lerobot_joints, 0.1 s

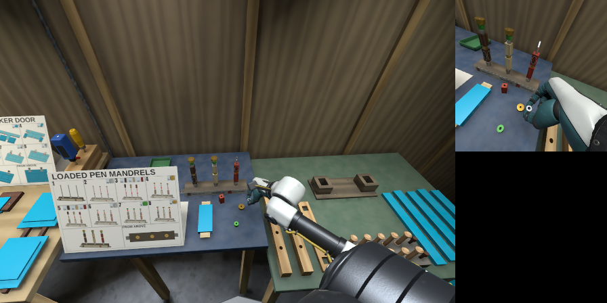R joints -20 41 114 21 -50 59, 400 -370 908, 19 32 -93, 87 -49 0, 2, tips 15 33 124, 16 57 125, 7 44 69, -10 41 61, -21 40 55. Torso joints 447. Base. Head -33 41. Camera 60 -52 1557, 63 -41 -66, -55 -84 0
{"j1.pos": -19.7, "j2.pos": 40.9, "j3.pos": 114.5, "j4.pos": 21.2, "j5.pos": -49.8, "j6.pos": 58.9, "grip.pos": 2, "thumb_x.pos": 15.2, "thumb_y.pos": 33.3, "thumb_z.pos": 124.3, "index_x.pos": 15.9, "index_y.pos": 56.8, "index_z.pos": 125.5, "middle_x.pos": 6.7, "middle_y.pos": 43.7, "middle_z.pos": 68.6, "ring_x.pos": -10.3, "ring_y.pos": 40.9, "ring_z.pos": 60.8, "little_x.pos": -21.4, "little_y.pos": 40.2, "little_z.pos": 55.3, "t1.pos": 446.9, "forward.pos": 0.0, "left.pos": 0.0, "turn_left.pos": 0.0, "pan.pos": -33.2, "tilt.pos": 41.5}

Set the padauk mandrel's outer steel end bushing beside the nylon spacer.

{"j1.pos": -25.1, "j2.pos": 35.7, "j3.pos": 112.0, "j4.pos": 16.5, "j5.pos": -43.2, "j6.pos": 57.2, "grip.pos": 0, "thumb_x.pos": 15.9, "thumb_y.pos": 38.2, "thumb_z.pos": 122.7, "index_x.pos": 16.0, "index_y.pos": 52.8, "index_z.pos": 124.2, "middle_x.pos": 6.6, "middle_y.pos": 43.6, "middle_z.pos": 69.2, "ring_x.pos": -10.5, "ring_y.pos": 41.1, "ring_z.pos": 60.5, "little_x.pos": -21.0, "little_y.pos": 40.1, "little_z.pos": 55.2, "t1.pos": 446.9, "forward.pos": 0.0, "left.pos": 0.0, "turn_left.pos": 0.0, "pan.pos": -33.1, "tilt.pos": 41.5}
